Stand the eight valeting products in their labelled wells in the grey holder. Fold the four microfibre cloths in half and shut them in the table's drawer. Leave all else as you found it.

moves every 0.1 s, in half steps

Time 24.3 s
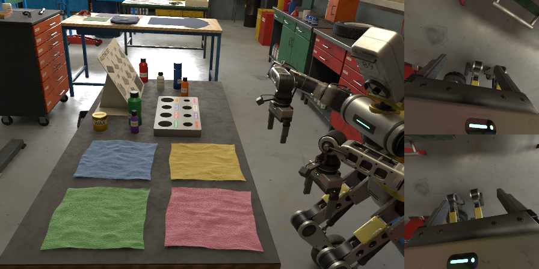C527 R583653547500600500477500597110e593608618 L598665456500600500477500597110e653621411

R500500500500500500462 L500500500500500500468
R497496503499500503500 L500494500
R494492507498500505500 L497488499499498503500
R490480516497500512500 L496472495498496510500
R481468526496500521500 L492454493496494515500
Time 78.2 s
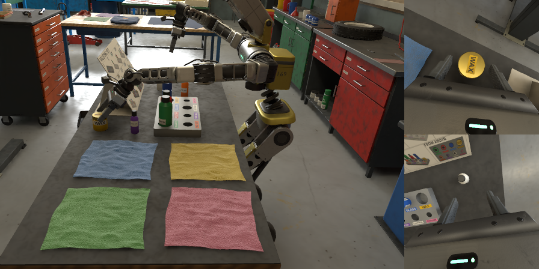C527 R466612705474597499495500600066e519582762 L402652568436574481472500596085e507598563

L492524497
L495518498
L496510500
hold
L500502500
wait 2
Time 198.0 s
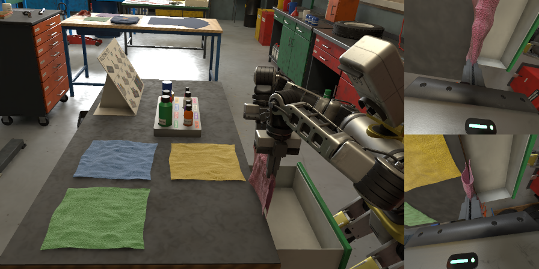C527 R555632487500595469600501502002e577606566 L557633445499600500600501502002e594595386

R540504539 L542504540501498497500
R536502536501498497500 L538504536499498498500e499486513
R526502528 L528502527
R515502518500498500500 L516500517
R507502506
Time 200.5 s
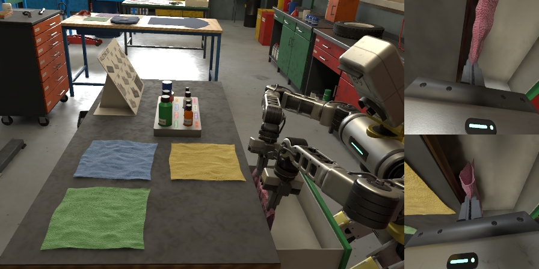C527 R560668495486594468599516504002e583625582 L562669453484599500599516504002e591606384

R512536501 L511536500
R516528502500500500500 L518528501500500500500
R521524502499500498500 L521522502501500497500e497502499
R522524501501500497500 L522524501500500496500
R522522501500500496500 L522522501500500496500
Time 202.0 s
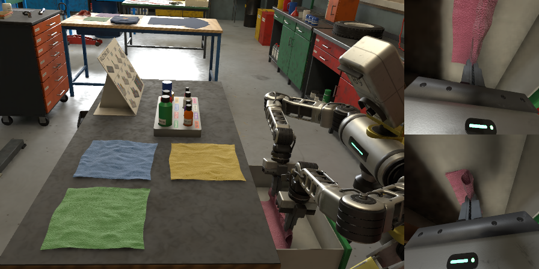C527 R578689496495595469600506504002e585633585 L580690454493600500600507504002e588615384

R521520502500500496500 L520520500500500496500
R521520502499500494500 L520520500499500494500
R521520502 L521520502499500494500
R520520500500500496500 L521520502500500496500
R520518500500500496500 L520518500500500496500
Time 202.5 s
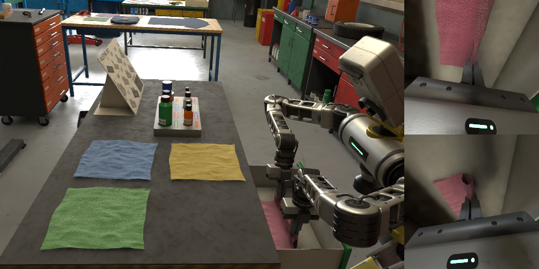C527 R583694496499595469600502504002e586637585 L585695454497600500600503504002e587619385

R518516501500500496500 L518516501e496504506
R519514503 L519516503501500497500
R519514503 L518514501
R515512500 L515510500
R511508500 L511506500
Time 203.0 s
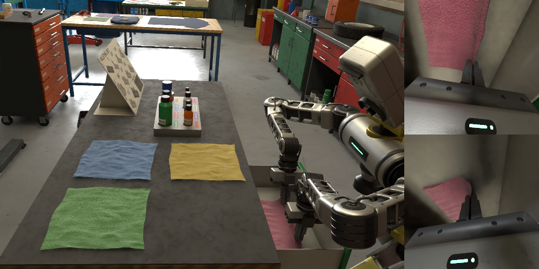C527 R588698496501595469600500504002e587639585 L590699454499600501600501504002e586621385

R507504501 L507504501
R504502500
hold
R500500500
hold
R498500501500500500540 L500500500500500500540
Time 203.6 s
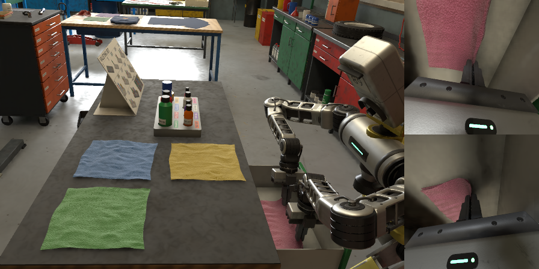C527 R589698496501595469600500504002e587640585 L590699454499600501600501504002e586621385

R498500501500500500540 L500502500500500500540
R500500500500500500536 L500502500500500500539
L500500500
hold
hold
R500494500 L500494500
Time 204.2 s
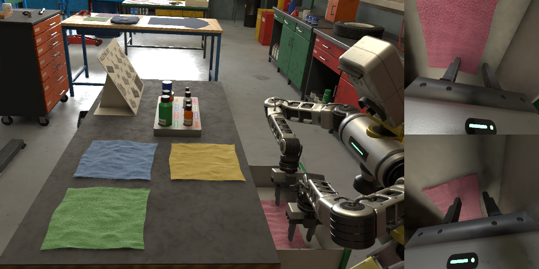C527 R588698496501595469600500504050e587640585 L590699454499600501600501504050e586621385

R500484500 L500484500
R500470500 L500470500
R500460500 L500460500
R500452500 L500452500
R500448500 L500446500
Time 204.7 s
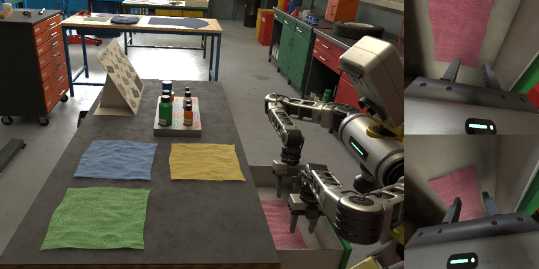C527 R588688496501595469600500504050e586635585 L590689454499600501600501504050e588617384

R498442501 L498444501
R495440502 L495442502
R491436504e502460504 L491436504e511460500
R488432508e504456505 L488430508e512456501
R486428508 L486428508
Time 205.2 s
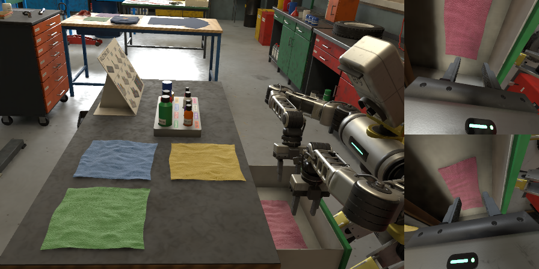C527 R586671498501595469600500504050e586625586 L588671455499600501600501504050e591607383

R484428509 L484428509
R483428510 L483428510
R479432512 L481432511
R470446516502500499500 L472444515502500499500
R458462523506500499500 L460458523506500499500
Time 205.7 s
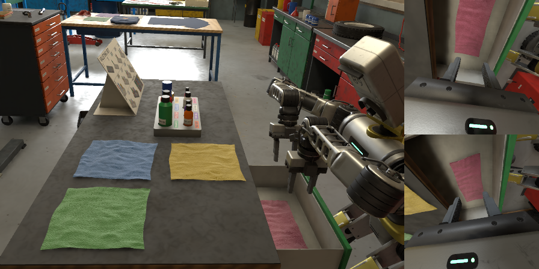C527 R580653501501595470600500504050e588618587 L582654459499600502600501504050e592599386

R445480534509498500500 L447476533509500500500e489492520
R436492538509498500500 L437490539512500501500
R431500542511500500500 L431498542513498501500
R429504541512500501500 L429502543513498501500
R429504541512500501500 L429502543514500502500
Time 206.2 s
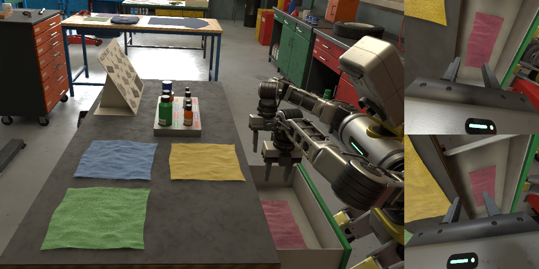C527 R562652512501598479600500505050e588618587 L564652470499599513600500505050e587601393

R429502543512500501500e495494494 L429500543514500502500
R429500543512500501500e495492494 L429500543513500501500
R429500543510500502500 L429500543513500501500
R430502540512498501500 L429500543514498502500
R429502541512498501500 L429500543514498502500
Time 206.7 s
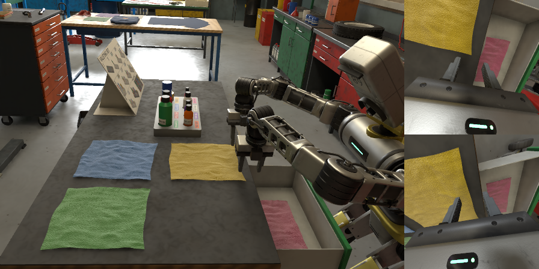C527 R543652523501599489600499506050e586617584 L545652481499597526600500505050e581606403

R429500541512500501500 L429500543514498502500e483514545
R429502543512500501500 L429500543514500502500e484512551
R432502539510500502500 L430500540513500501500e485518555
R435504536510500502500 L435502536513498501500e487516554
R444510527507500501500 L446508526510498502500e490514546
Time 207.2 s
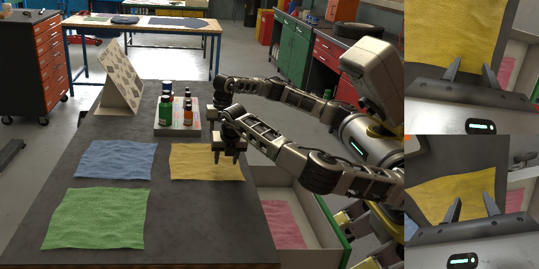C527 R524653534501600498600499506050e581615577 L527652492498593537600499506050e576611417

R455514516505500502500 L455514518505500502500
R466520507 L465518509503500501500
R471524500 L470522502
R473524499 L473524499
R473524499 L475526498
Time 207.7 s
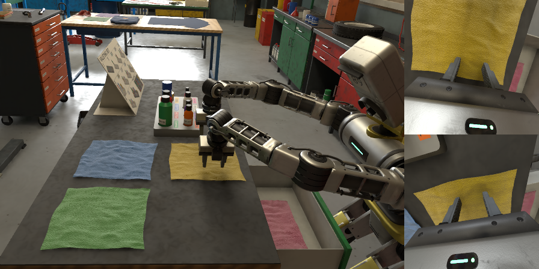C527 R515659535500600500600500506050e577617571 L518658494498592539600500506050e575615427

R475522498 L475524498
R479520498 L478520499
R484516498 L485514500
R488510499 L488508499
R496504500
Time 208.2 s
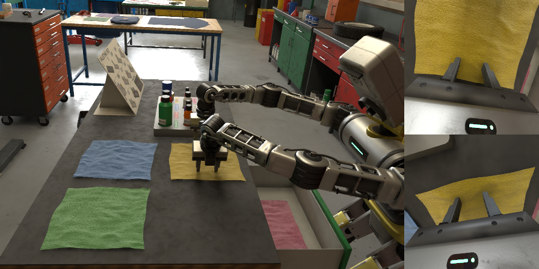C527 R511663535500600500600500506050e575619567 L513662493498592539600500506050e575618433

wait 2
L500500500
hold
R500500500 L500502500
R500502500
R500504500 L500506500
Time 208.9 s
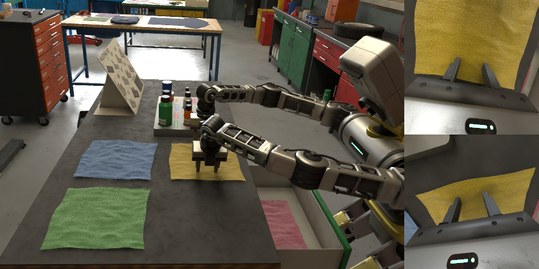C527 R511663535500600500600500506050e575619567 L514662493498592539600500506050e575618433

R502506499 L500508500
R502508499 L500508500
R501508502 L500506500
R501508502 L500508500
R502508499 L500508500
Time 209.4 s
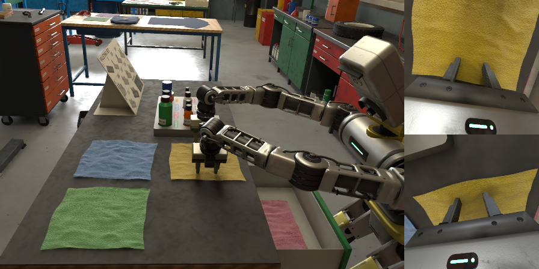C527 R511665535500600500600500506050e575620568 L513664493498592539600500506050e575619432

hold
L500506500
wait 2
R500504500500500500497 L500506500500500500497
hold
L500506500500500500497
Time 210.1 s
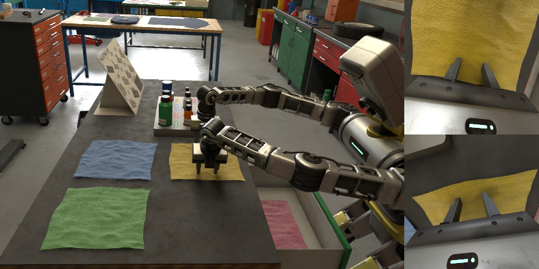C527 R511665535500600500600500506046e575620568 L514664493498592539600500506047e575620432

R499504498499500498497
L497506499500500500497
R499504498500500500497
L498506501500500500497
R500504500500500500497
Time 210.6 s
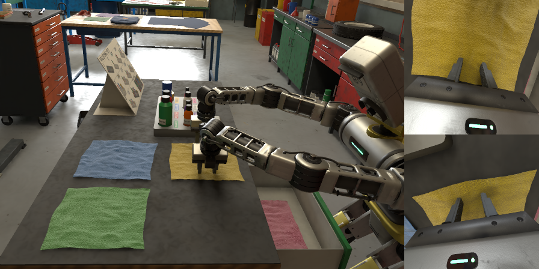C527 R511665535500600500600500506041e575620568 L514664493498592540600500506039e575620432

L500506500498500501497
R498504501500500500497
L497506499499500498497
R497504499500500500497
L497506499500500500497
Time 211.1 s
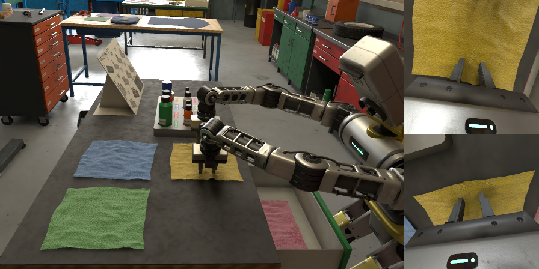C527 R511665535500600500600500506033e575620568 L514664493498592539600499506033e575620432

R500504500500500500497
L500506500500500500497
R498504501500500500497
L500506500498500501497
R498504501500500500497
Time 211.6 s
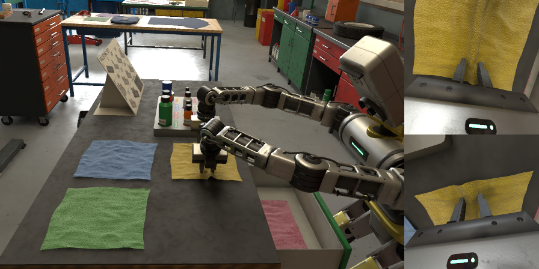C527 R511665535500600500600500506027e575620568 L514664493498592540600500506026e575620432

L498506501499500498497
R500504500500500500497
L497506499500500500497
R498504501500500500497
L500506500500500500497
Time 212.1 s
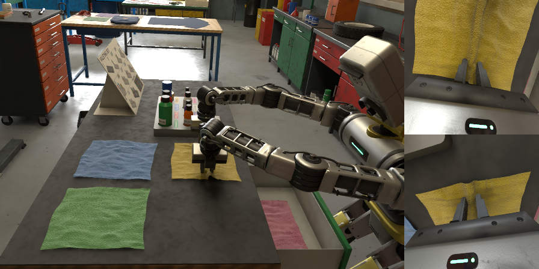C527 R512665535500600500600500506019e575620568 L514664493498592539600500505020e575620432

R498504501500500500497
L497506499498500501497
R498504501500500500497
L499506498500500500497
R498504501500500500497
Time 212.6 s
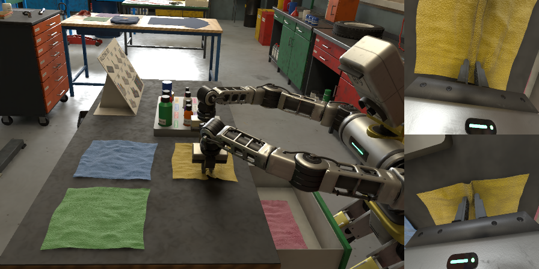C527 R512665535500600500600500506014e575620568 L514664493498592539600500505013e575620432

L497506499499500498497
R498504501500500500497
L499506498498500501497
R498504501500500500497
L499506498498498501497
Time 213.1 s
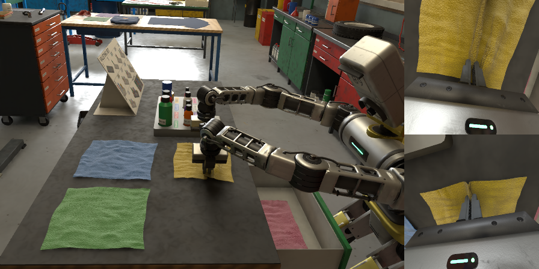C527 R512665535500600500600500506002e575620568 L514664494498592540600500505006e575620432

hold
L499506498499500498500
hold
hold
L499508498497500499508
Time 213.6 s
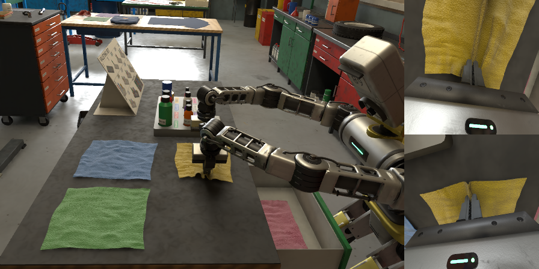C527 R512665535500600500600500506002e575620568 L514664494498592540600500506002e575620432

L499506498497500499505
R500498500 L499500498
R500490500 L502492499
R503476501 L504478500
R504464500 L506464499
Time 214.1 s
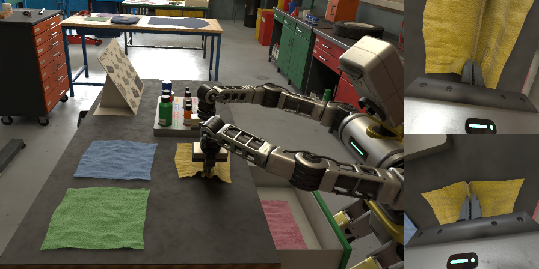C527 R512663535500600500600500506002e575619568 L514662494498592539600500506002e575619432

R507458501 L506458499
R507458501 L506458499
R509456500 L509458500
R509456500 L511458500e505472496
R514458498 L514456498e506472489
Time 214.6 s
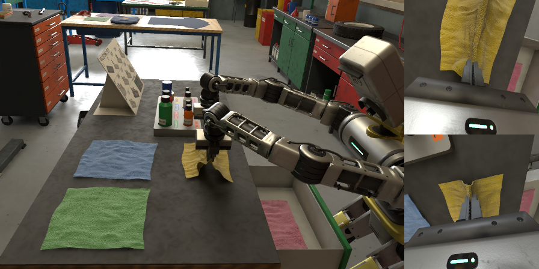C527 R514651535500600500600500506002e576614568 L516650494498592539600500506002e576613432

R520458495 L518456496e505476482
R524458496 L524458496e505478476
R526456495e513468509 L528458494e507474473
R528456494e515460509 L530458493
R531458495e515462509 L530458493
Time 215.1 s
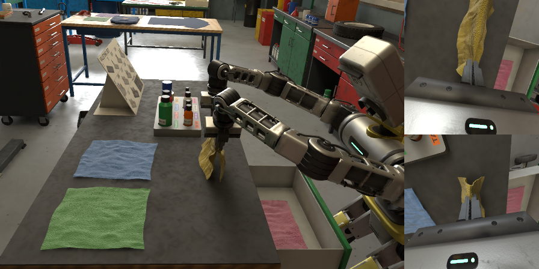C527 R520639534500600500600500506002e579606570 L523639492498592539600500506002e577606425

R530460493e517464508 L530458493
R531464491e519464507 L531464491
R536474484e517470508 L536474482
R539486476e519472509 L539486476
R543496470e517476508 L543494470
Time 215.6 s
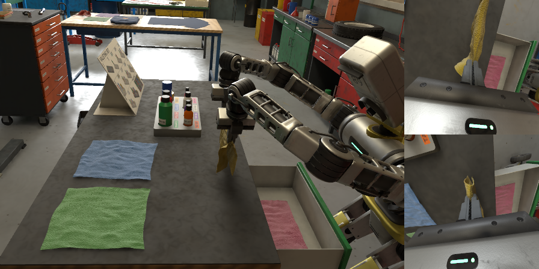C527 R529632531500600500600500506002e584598573 L531631489498592539600500506002e579601416

R546500466 L548500465500502500500
R547504463 L547504463
R549504463 L546504462
R547504463 L549504463
R547504463 L549504463
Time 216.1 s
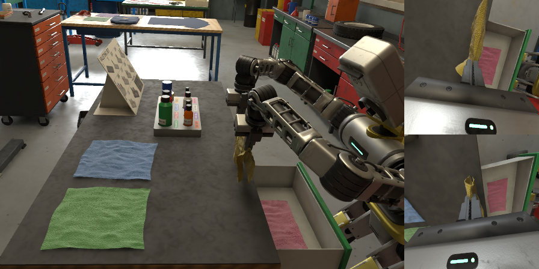C527 R543632520500600500600500506002e586595575 L545631479497592539600500506002e584602399

R549504463 L547504463
R549504463 L547504463e526500451
R547502463 L549504463e528500450
R545502464 L546504462e528502455
R544504467 L543504465
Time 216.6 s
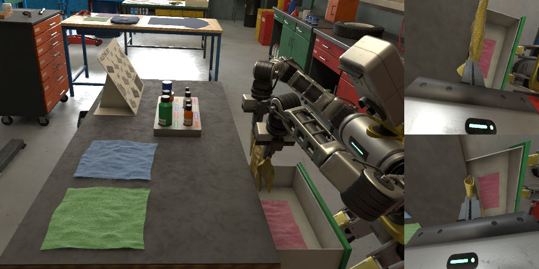C527 R554633511500600500600500506002e587593573 L557632469498592539600500506002e591603385

R536504473 L536502473
R524502480 L524500480
R515502489 L514500487
hold
R502500499
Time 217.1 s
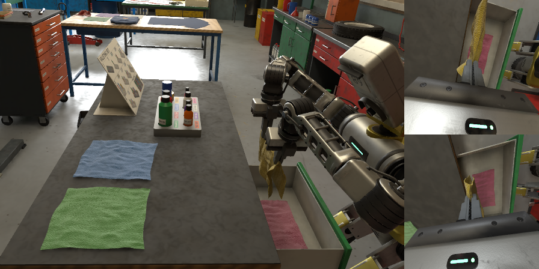C527 R562634505500600500600500506002e586592572 L564632464498592539600500505002e594604380

hold
hold
hold
hold
hold
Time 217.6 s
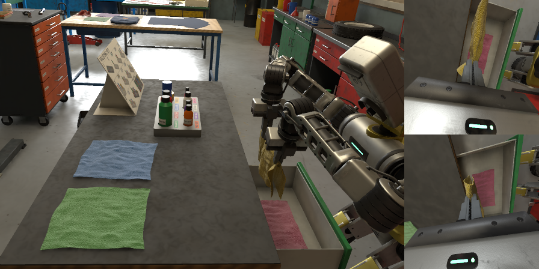C527 R562634505500600500600500506002e586592572 L564632464498592539600500505002e594604380

hold
hold
hold
hold
hold
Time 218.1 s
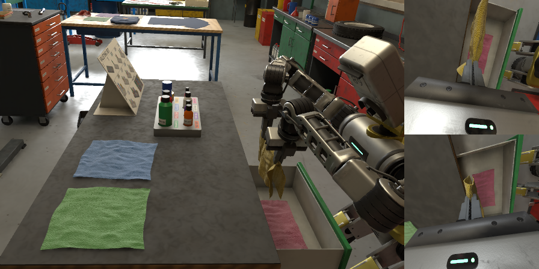C527 R562634505500600500600500506002e586592572 L564632464498592539600500505002e594604380

hold
hold
hold
hold
hold
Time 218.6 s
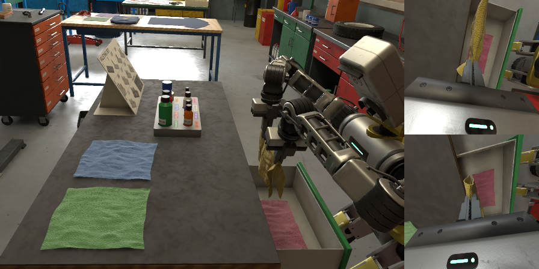C527 R562634505500600500600500506002e586592572 L564632464498592539600500505002e594604380

hold
hold
hold
hold
hold
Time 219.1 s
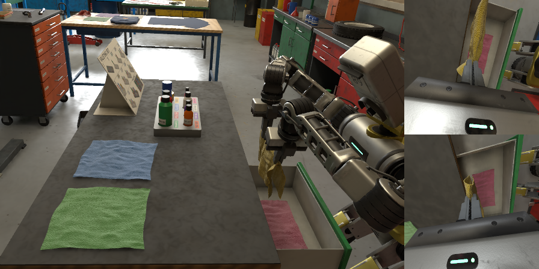C527 R562634505500600500600500506002e586592572 L564632464498592539600500505002e594604380

R500508500 L500508500
R500518500 L500518500501500502500
R498532501502502504500e501506506 L500534500502500504500
R498546501501502506500e500510509 L500546500501500506500
R498556501499500507500e497518512 L497556499501498506500
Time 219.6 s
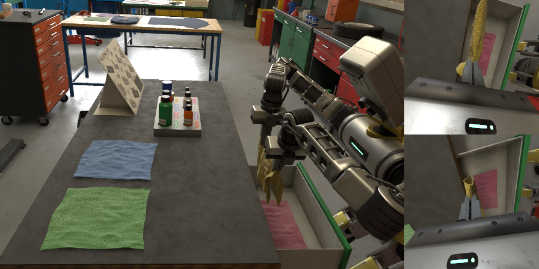C527 R561640505497600500600503506002e586594573 L564639464495592540600503506002e595607378

R496560502499500507500e496520511 L497560499501498506500
R496560500501500506500 L497560499499500507500
R496558500500500509500 L496558500500500509500
R494558501500500509500 L493558499500500509500
R494558501500500509500 L493558499500500509500e503518492
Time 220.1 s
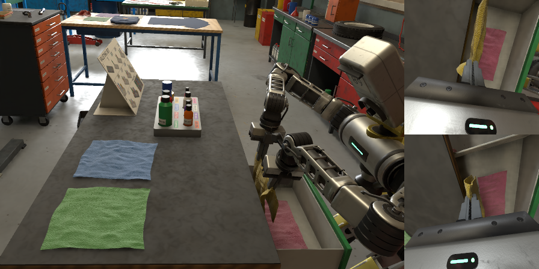C527 R560657505490600500599510505002e584600575 L562655464489591540599510506002e595614375

R494556501500500509500 L493556499500500509500
R494554501500500509500 L496554500500500509500
R498550501501500506500 L499550498499500507500
R504544500500500504500 L504544498
R512534501 L511536500
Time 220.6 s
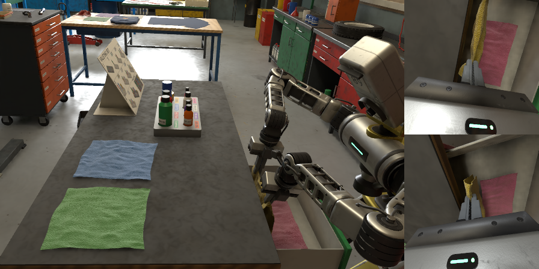C527 R560672505483599499598517506002e582605575 L562671464483590539599516506002e595619374

R518528501500500500500 L516528502
R521522502501500497500e498502501 L521522502499500498500
R522522501500500496500e499502503 L522522501
R522522501500500496500 L524522500500500496500
R523522503500500496500 L524522500500500496500
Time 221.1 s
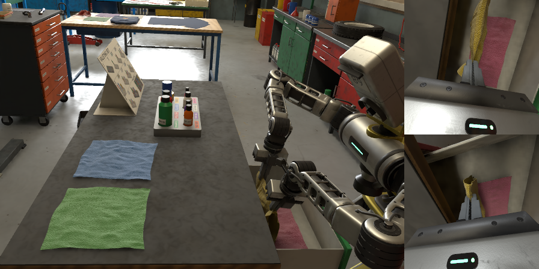C527 R565677506486599500599514506002e582607576 L567676464484591539599514506002e596622373

R523522503500500496500 L522522501500500496500
R523522503500500496500 L522522501500500496500
R522522501500500496500 L522522501500500496500
R524522500500500496500 L522522501500500496500
R525522502500500496500 L524522500500500496500
